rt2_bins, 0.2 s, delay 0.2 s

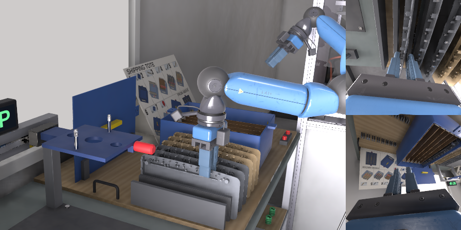R 538 -121 307, 41 52 -75, -79 61 0, 16. L 362 474 124, 0 0 -100, 17 -98 0, 20. Base. Camera -178 1218 549, 64 -71 -30, -74 -67 3

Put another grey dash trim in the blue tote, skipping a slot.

0 128 128 128 128 128 128 212 128 128 128 128 128 128 255 128 128 128
